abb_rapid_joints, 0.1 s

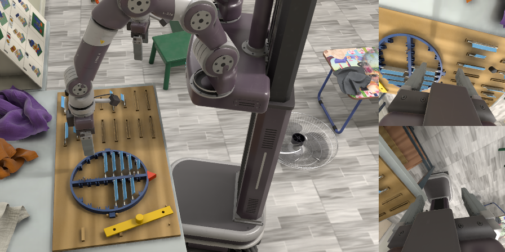R joints -16 21 21 126 0 13 16, 332 -112 88, 0 0 -100, 0 -100 0, 94. L joints 26 26 28 99 0 28 -7, 394 352 83, -2 0 -100, 31 -95 0, 75. Torso joints 702. Base. Camera 45 1221 1072, 5 -70 -71, -99 -12 5
T_ROB_R: MoveAbsJ [-15.7,20.8,21.0,125.5,-0.1,12.7,15.8], vmax, fine, tool0;
T_ROB_R: g_MoveTo 94.0;
T_ROB_L: MoveAbsJ [25.9,26.3,27.7,98.9,-0.5,27.9,-7.2], vmax, fine, tool0;
T_ROB_L: g_MoveTo 75.0;
Set_torso [702.2];
Set_base [0.0,0.0,0.0];

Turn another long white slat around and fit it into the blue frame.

T_ROB_R: MoveAbsJ [-15.7,20.8,21.0,125.5,-0.1,12.6,15.7], vmax, fine, tool0;
T_ROB_L: MoveAbsJ [22.5,27.1,27.5,98.4,-0.8,29.1,-3.5], vmax, fine, tool0;
T_ROB_L: g_MoveTo 77.6;
Set_base [-0.2,0.0,0.0];
